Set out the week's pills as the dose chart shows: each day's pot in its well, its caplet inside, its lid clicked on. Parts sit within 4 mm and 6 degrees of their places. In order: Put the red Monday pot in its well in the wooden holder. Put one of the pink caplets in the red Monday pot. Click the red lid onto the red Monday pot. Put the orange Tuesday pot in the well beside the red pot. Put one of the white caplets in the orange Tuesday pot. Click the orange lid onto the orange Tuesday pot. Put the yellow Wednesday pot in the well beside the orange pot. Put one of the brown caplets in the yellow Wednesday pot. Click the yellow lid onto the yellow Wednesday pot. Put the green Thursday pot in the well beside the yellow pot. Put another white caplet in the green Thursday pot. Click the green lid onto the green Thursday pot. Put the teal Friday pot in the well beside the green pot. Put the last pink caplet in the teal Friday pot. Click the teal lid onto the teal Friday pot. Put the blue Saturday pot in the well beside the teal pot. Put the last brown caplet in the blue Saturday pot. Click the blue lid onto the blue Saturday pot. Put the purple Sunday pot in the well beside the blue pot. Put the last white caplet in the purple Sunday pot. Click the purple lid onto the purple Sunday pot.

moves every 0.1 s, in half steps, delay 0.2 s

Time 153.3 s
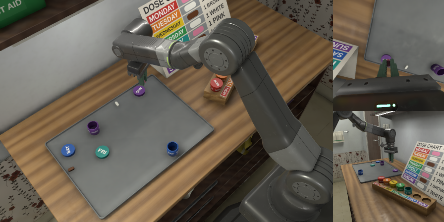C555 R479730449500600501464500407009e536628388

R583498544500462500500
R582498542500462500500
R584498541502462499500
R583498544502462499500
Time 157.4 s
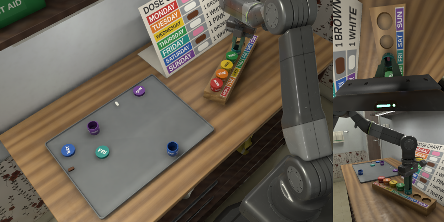C555 R568736498500600500588500453017e575631417

R495482494
R486466486500498500500
R467464468500496500500
R447472450500494500500
R430482438500490500500
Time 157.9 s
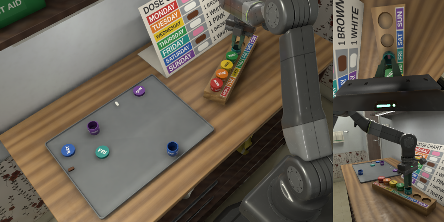C555 R566732496500600500589500454017e574628414

R421488430500490500540
R418494425500490500540
R418498425500490500540
R418498425500490500540
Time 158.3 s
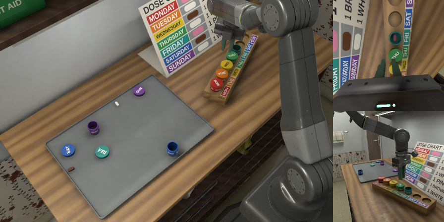C555 R551729483500600500592500460017e567622404

R415498425500488500540
R415498425498488501520
R416498426500490503500
R418498425501490502500
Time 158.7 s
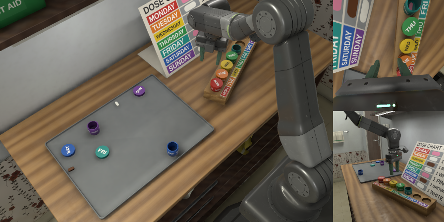C555 R531729465500600500595500469060e560618394

R418498425500490500500
R418498425498490501500
R418500425498490501500
R418500425500490500500
